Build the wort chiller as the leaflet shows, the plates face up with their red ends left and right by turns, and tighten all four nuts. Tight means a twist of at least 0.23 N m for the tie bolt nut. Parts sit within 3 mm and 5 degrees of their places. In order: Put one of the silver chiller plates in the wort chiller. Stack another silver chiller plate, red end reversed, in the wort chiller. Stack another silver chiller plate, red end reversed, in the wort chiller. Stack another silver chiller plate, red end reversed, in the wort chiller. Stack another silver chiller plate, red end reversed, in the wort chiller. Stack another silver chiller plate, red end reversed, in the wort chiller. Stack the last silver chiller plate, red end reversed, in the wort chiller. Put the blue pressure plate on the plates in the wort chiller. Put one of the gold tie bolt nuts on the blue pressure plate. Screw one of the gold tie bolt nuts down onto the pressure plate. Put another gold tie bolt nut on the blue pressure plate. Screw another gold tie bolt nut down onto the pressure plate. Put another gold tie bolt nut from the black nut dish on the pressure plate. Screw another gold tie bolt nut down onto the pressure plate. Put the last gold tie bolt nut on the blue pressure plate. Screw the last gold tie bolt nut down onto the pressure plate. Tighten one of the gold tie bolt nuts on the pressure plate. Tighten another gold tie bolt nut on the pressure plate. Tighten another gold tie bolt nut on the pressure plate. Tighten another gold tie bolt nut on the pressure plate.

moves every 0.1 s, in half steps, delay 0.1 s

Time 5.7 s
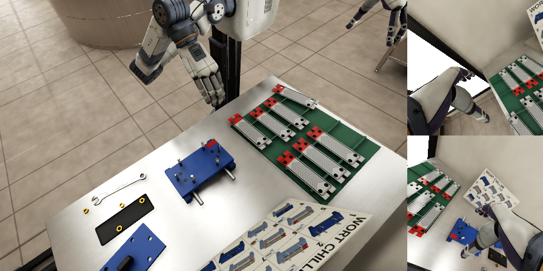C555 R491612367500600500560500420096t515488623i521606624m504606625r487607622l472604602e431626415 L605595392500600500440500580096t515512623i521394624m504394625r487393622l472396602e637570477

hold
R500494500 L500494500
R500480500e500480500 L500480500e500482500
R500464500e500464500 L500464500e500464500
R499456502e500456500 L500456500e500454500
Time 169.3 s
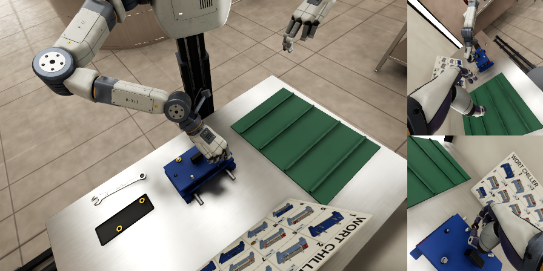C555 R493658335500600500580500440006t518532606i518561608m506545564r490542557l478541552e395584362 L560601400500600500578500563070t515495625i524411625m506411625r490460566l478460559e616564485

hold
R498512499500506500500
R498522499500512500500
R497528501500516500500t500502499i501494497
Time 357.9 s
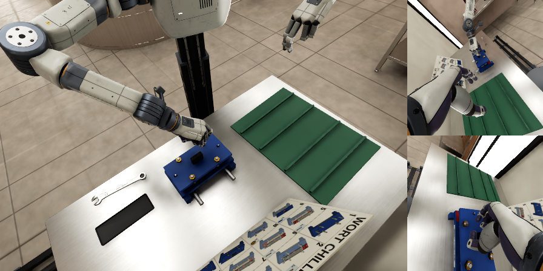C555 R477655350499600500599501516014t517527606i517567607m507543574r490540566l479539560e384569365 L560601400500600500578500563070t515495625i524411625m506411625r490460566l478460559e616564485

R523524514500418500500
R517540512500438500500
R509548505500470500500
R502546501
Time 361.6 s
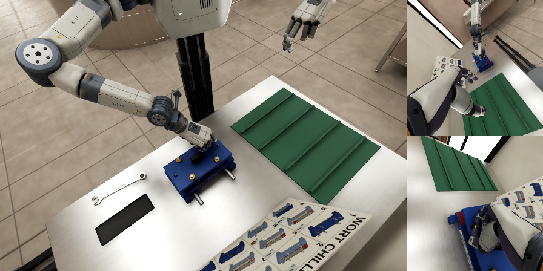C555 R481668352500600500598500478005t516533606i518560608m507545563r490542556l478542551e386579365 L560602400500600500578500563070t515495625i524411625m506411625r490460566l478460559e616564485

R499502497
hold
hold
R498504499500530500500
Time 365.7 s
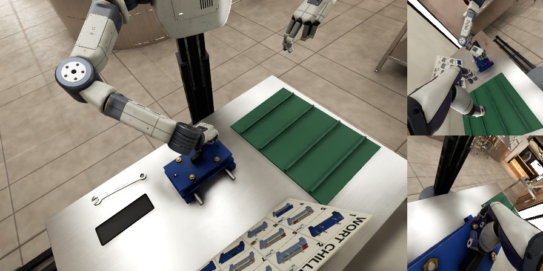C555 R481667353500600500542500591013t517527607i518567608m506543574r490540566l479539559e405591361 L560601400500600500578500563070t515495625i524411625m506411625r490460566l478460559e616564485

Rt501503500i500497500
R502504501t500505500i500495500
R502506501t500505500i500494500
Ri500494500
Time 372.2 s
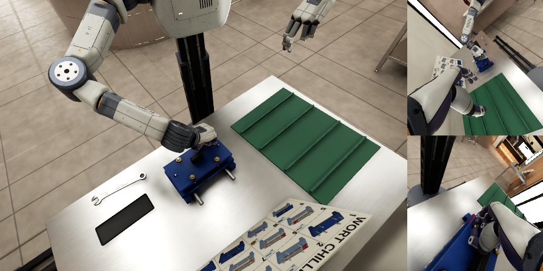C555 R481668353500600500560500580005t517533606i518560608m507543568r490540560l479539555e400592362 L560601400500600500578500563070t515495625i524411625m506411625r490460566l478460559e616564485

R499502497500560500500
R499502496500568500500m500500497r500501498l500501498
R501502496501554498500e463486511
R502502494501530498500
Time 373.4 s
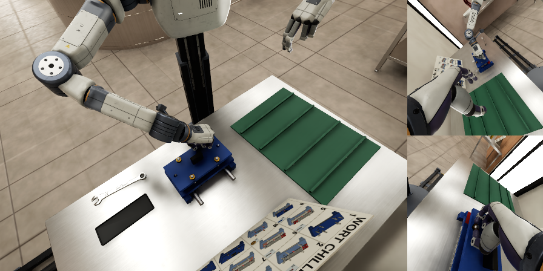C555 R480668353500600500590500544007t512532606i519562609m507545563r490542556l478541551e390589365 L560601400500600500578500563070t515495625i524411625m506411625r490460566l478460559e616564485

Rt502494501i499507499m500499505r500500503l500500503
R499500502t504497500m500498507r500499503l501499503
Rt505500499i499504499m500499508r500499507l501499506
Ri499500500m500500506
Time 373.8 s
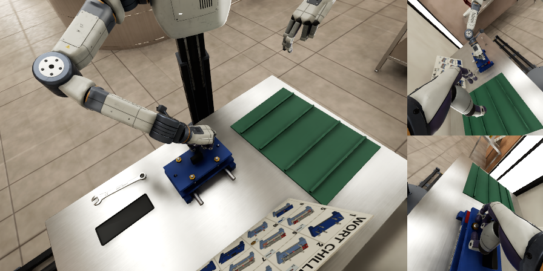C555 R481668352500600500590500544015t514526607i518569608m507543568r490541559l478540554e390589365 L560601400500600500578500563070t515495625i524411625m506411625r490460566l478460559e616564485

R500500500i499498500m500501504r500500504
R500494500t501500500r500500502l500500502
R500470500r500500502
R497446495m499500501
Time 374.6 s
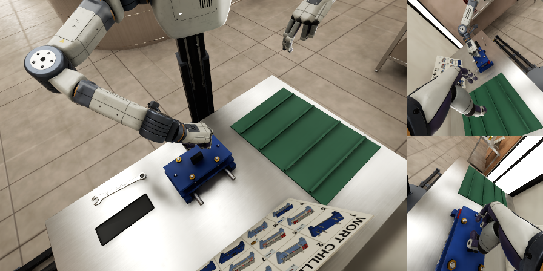C555 R478655343500600500589500545014t517527606i517567608m506543574r490540566l479539559e389584365 L560601400500600500578500563070t515495625i524411625m506411625r490460566l478460559e616564485

R472510386502494501500e553506479
R475522395500494500500
R485540436499496502500
R493554475
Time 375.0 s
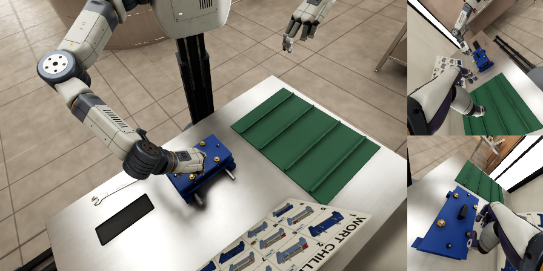C555 R473658321501600501587499549014t517527606i517567608m506544574r490540566l479539560e398586362 L560601400500600500578500563070t515495625i524411625m506411625r490460566l478460559e616564485

R499550496
R498538499
R498520499498500499500
hold
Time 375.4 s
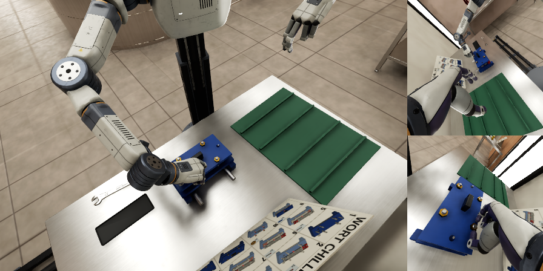C555 R472667320500600500587500549014t517527606i517567608m506544574r490540566l479539560e403591361 L560601400500600500578500563070t515495625i524411625m506411625r490460566l478460559e616564485

R502500501
hold
hold
hold
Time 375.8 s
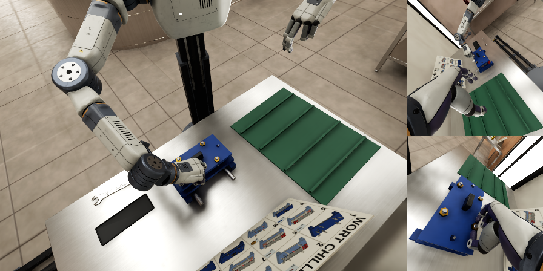C555 R472667320500600500587500549014t517527606i517567608m506544574r490540566l479539560e403592362 L560601400500600500578500563070t515495625i524411625m506411625r490460566l478460559e616564485

R500504500t501505500i501495500
R500506500
R500506500t500504500i500495500
Ri500495500
Rt500501500
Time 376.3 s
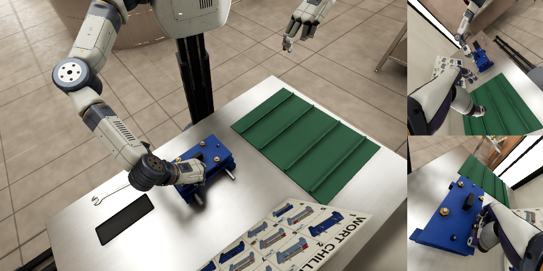C555 R472668320500600500587500549007t518531606i518562608m506544574r490540566l479539560e403592362 L560601400500600500578500563070t515495625i524411625m506411625r490460566l478460559e616564485

Rt500500499i500497499
Rt501508496i502492495m500500497r500500498l500500498
Rt502515492i503486491r500500497
Rt502516491i503484490m500500497r500500497l500500497
Rt502518491i504482490m500500497r500500497
Ri503481489m500500497r500500497l501501498
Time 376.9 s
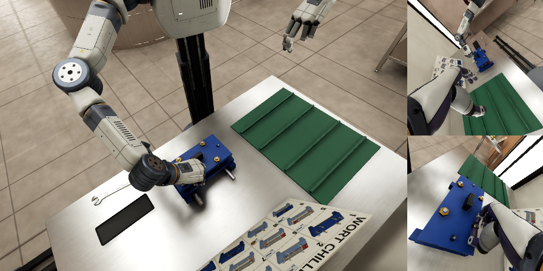C555 R473668320500600500587500549005t518533606i519560607m507544571r490540563l479539557e403592362 L560601400500600500578500563070t515495625i524411625m506411625r490460566l478460559e616564485

Rm500500497r500500497l501501498
R498502499500514500500m500500497r500500497l500501498
R498502499500540500500
R498502499500562500500m500500497r500501497l500500498e443482513
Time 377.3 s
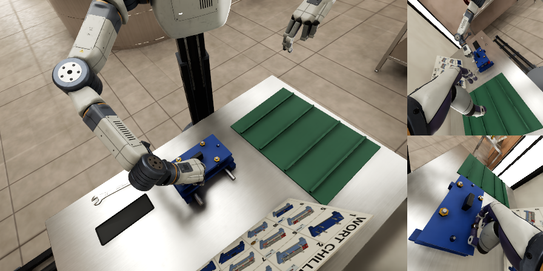C555 R473668320500600500588500547005t518533606i519560608m507544568r490540560l479540554e402592362 L560601400500600500578500563070t515495625i524411625m506411625r490460566l478460559e616564485

R496502499500570500500
R498502499501556498500m500500497l500501498
R498502499501530498500
Rm500501498r499501499l500501499
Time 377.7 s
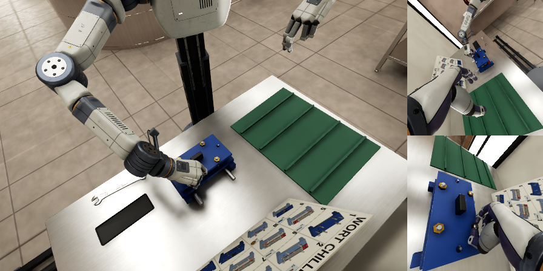C555 R472668320500600500600500506005t518533606i519560608m507544564r490541557l479541552e392589364 L560601400500600500578500563070t515495625i524411625m506411625r490460566l478460559e616564485

hold
hold
R498502499500528500500r500502499
R498502499499554502500
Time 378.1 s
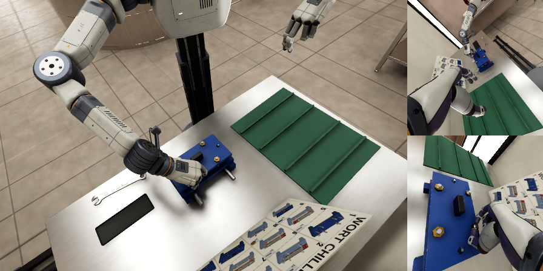C555 R472668320500600500600500501005t518532606i519560608m507545562r490542556l478542551e391589365 L560601400500600500578500563070t515495625i524411625m506411625r490460566l478460559e616564485

R498502499500558500500e484454497
R498502499500550500500
R498502499500544500500e508446488
R500502500500528500500
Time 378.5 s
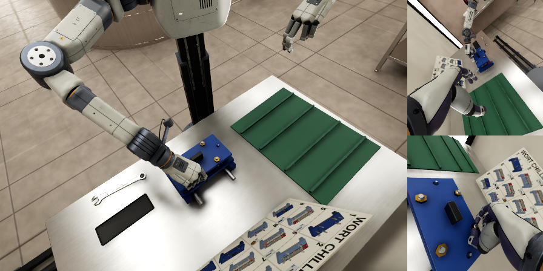C555 R472668320500600500593501463005t518533607i519560608m507545562r490543556l478542551e388581364 L560601400500600500578500563070t515495625i524411625m506411625r490460566l478460559e616564485

hold
hold
hold
hold
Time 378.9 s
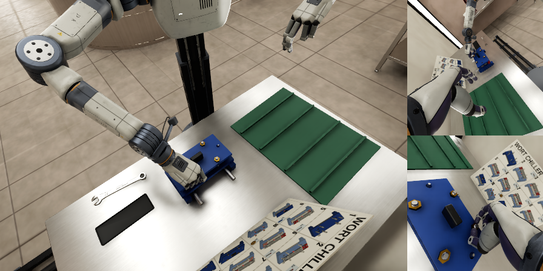C555 R472668320500600500590500455005t518532607i519560608m507545562r490543556l478542551e389576363 L560601400500600500578500563070t515495625i524411625m506411625r490460566l478460559e616564485

hold
R499502502500518500500e497506501
R499502502500534500500e484520510
R499502502500544500500e478540516
R497502501500554500500
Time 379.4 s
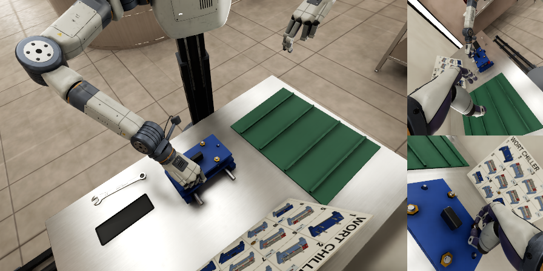C555 R472668320500600500584500446005t517532607i519560608m507545562r490543556l478542551e388578364 L560601400500600500578500563070t515495625i524411625m506411625r490460566l478460559e616564485

R498502499500558500500
R498502499500540500500
R500502500500518500500
hold
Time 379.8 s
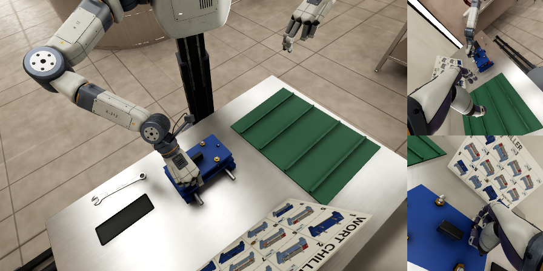C555 R472668320500600500561500421005t517533607i519560608m507545562r490543556l478542551e386586366 L560601400500600500578500563070t515495625i524411625m506411625r490460566l478460559e616564485

hold
hold
R498498499500500500500t502510495i501490494
R498496499500498500500t499500500i500499500
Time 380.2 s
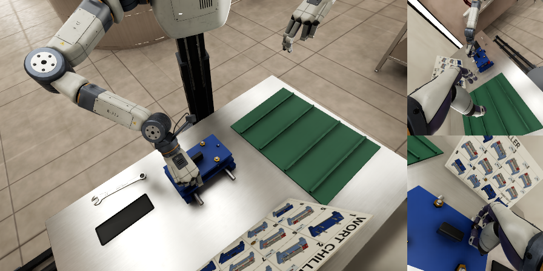C555 R472668320500600500560500420005t516533607i519560608m507545562r490543556l478542551e386586367 L560601400500600500578500563070t515495625i524411625m506411625r490460566l478460559e616564485

R498496499500494500500t500497500i500502500
R499496497500488500500t500495500i500504500
R501498498500474500500t500494500i499507499m500499503r500499502l500499501e504476493
R502500501500462500500t501497500i499505499m500499507r500496503l500500503
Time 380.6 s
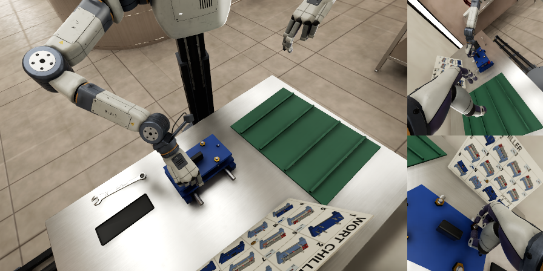C555 R472667320500600500565500424011t516529606i518563608m507545562r490543556l478542551e386585367 L560601400500600500578500563070t515495625i524411625m506411625r490460566l478460559e616564485

R502500501500454500500m500498507r500499505l500499504
R500500500502452501500t501501500m500500506r500499503
R501498498500454500500m500500505r500501505l501498504
R501498498500454500500
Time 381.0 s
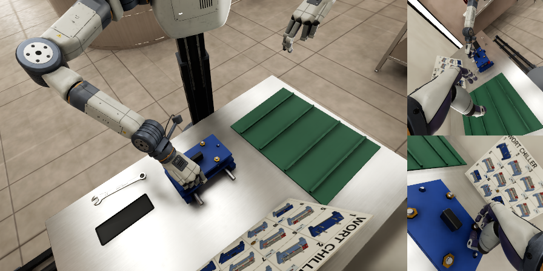C555 R472667320500600501585501448014t517527607i518567608m507543571r490541561l478540555e388578364 L560601400500600500578500563070t515495625i524411625m506411625r490460566l478460559e616564485

R500500500500454500500r500501503l501499503e498538506
R502500501500452500500i500499500r500500502e494556513
R500502500500454500500m500500501e500560513
R500500500500440500500r500499501l500500501e516566509
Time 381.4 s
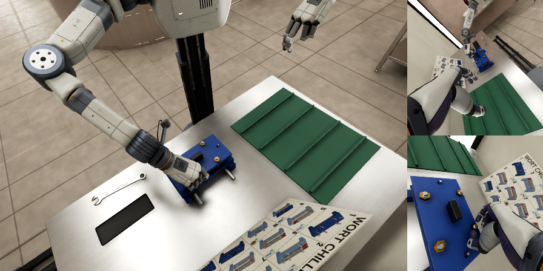C555 R472667320499600500598501478013t517527607i518567608m507543573r490541565l479539559e388583365 L560601400500600500578500563070t515495625i524411625m506411625r490460566l478460559e616564485

R500500500500418500500r500499501
R501502503500400500500
R504500501500392500500
R504502501500390500500
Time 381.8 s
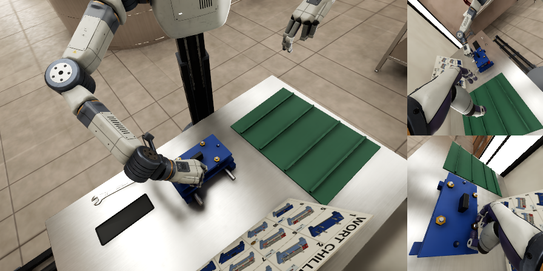C555 R472667320500600500594500535012t517528607i518566608m507543574r490540566l478539560e396594365 L560601400500600500578500563070t515495625i524411625m506411625r490460566l478460559e616564485

R502500501500388500500e633496472
R502498501499412502500
R500496500499452502500
R498498499
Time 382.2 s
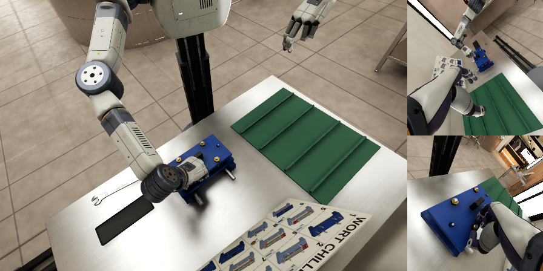C555 R473667320501600500552499586013t517528607i518566608m507543574r490540566l478539560e418595360 L560602400500600500578500563070t515495625i524411625m506411625r490460566l478460559e616564485

hold
hold
hold
hold
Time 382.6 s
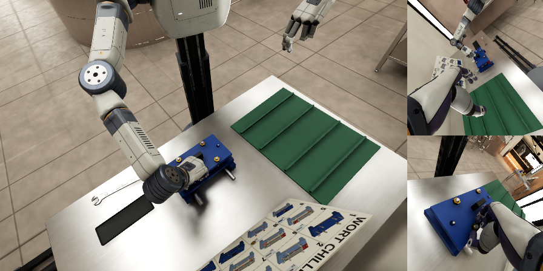C555 R472667320500600500549500587013t517528607i518566608m507543574r490540566l478539560e421594360 L559601400500600500578500563070t515495625i524411625m506411625r490460566l478460559e616564485

R500504500t500505500i500495500
R500506500
Ri500495500
Rt501500500i500495500
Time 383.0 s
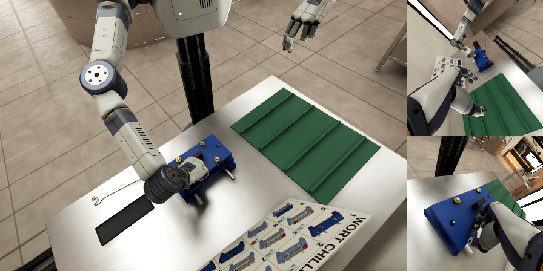C555 R472668320500600500549500587007t517531607i518562608m507543574r490540566l478539560e421595360 L560601400500600500578500563070t515495625i524411625m506411625r490460566l478460559e616564485

R500502500t501500498i501497498
Rt501508495i502491495m500500498r500500498l500500498
Rt501516492i503485491m500500497r500500497l501500497
Rt502517492i503484490m500500497r500500497
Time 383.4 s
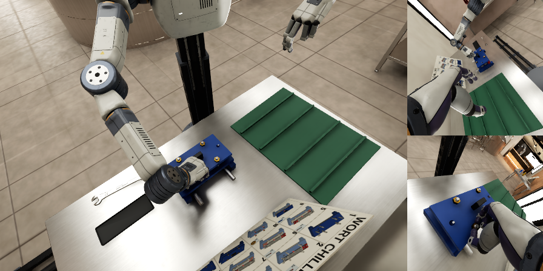C555 R473668320500600500549500587006t518532605i518561607m507543573r490540565l478539559e421595360 L560601400500600500578500563070t515495625i524411625m506411625r490460566l478460559e616564485

Rt502518491i503481489m500500497r500500497l501501497
Rm500500497r500500497
Rm500500497r500500497l500500498
R498502499500514500500i503481488m500500497r500500497l500500498
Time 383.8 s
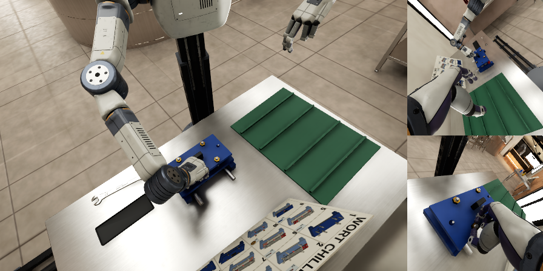C555 R473668320500600500549500587005t518532606i519561608m507543569r490540561l479540555e422595360 L560601400500600500578500563070t515495625i524411625m506411625r490460566l478460559e616564485

R496502499500542500500
R496502499500548500500m500500497r500501497l500501498
R498502499500530500500
hold
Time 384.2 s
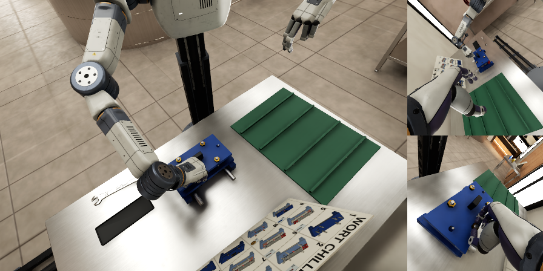C555 R473668320500600500568500574005t517532606i518561608m507543566r490541558l479540553e414596361 L560601400500600500578500563070t515495625i524411625m506411625r490460566l478460559e616564485

Rm500501498r499501499l500501499
hold
R498502499500504500500
R499502497500526500500m500501499r500502499
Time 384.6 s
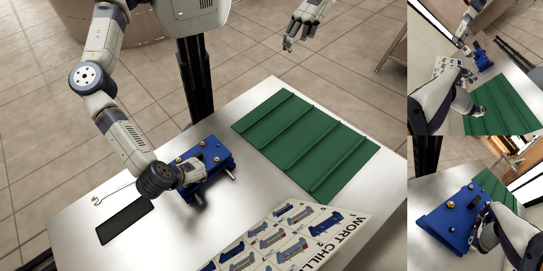C555 R473668320500600500569500572006t517532606i518561608m507544563r490542556l478541551e413596361 L560601400500600500578500563070t515495625i524411625m506411625r490460566l478460559e616564485

R499502497500548500500e444496509
R499502497501540498500
hold
R499502497500504500500
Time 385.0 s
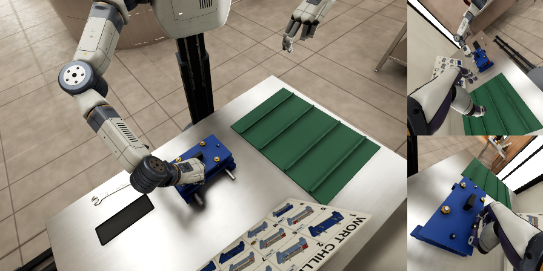C555 R473668320500600501584500555006t517532606i518561608m507545563r490543556l478542551e405595362 L560601400500600500578500563070t515495625i524411625m506411625r490460566l478460559e616564485

hold
hold
R498502499
R498502499500516500500
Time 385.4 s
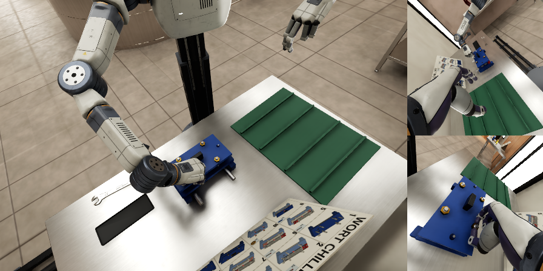C555 R473668320500600500584500554006t518532606i518561608m507545563r490543556l478542551e405595362 L560601400500600500578500563070t515495625i524411625m506411625r490460566l478460559e616564485

R499502497500544500500
R499502497500548500500
R498502499500530500500
hold
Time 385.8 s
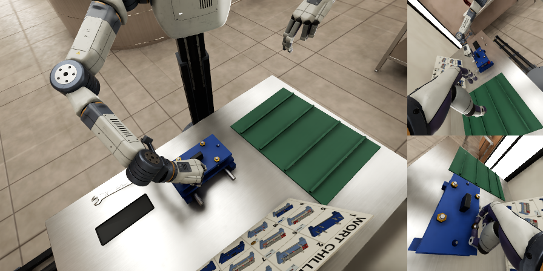C555 R472668320500600500594500533006t516532606i518561609m507545563r490543556l478542551e399595364 L560601400500600500578500563070t515495625i524411625m506411625r490460566l478460559e616564485

hold
hold
hold
R499500497t503514493i503485490
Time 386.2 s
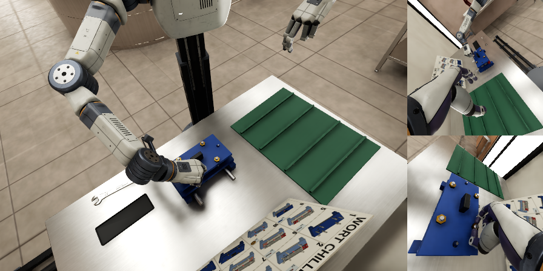C555 R472668320500600500595500532006t516532606i518561609m507545563r490543556l478542551e397595364 L560601400500600500578500563070t515495625i524411625m506411625r490460566l478460559e616564485

R499496497500498500500t501505498i501494497
R500496500500494500500t499499500i499501500
R499496502500486500500t499496500i498503500
R500498500498460499500t499494500i499505500
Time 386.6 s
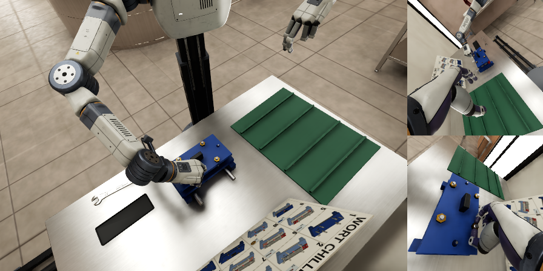C555 R472667320499600501594500534007t516532606i518562609m507545563r490543556l478542551e398595364 L560601400500600500578500563070t515495625i524411625m506411625r490460566l478460559e616564485

R502498501500440500500t499496500e565498481
R504500499500452500500t500498500i499503500m500499502r500499501l500499501
Rt501500500i499501499m500499506r500499502l500499504
Rm500498507r500498506l500499503
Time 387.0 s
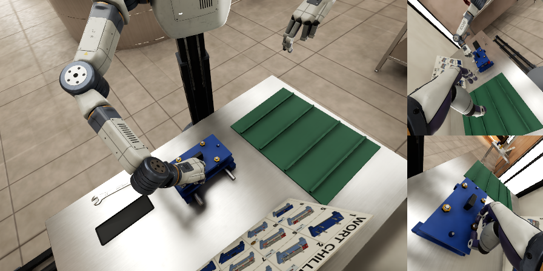C555 R473667320500600500579500561014t516527606i517567609m507544564r490543556l478541552e407595362 L560602400500600500578500563070t515495625i524411625m506411625r490460566l478460559e616564485

Rt501500500m500499507r500499504l501498503
Rm500500505r500499506l501498503
R500500500m500501504r500499505l501499503
Rt501505500i501495500l500500504
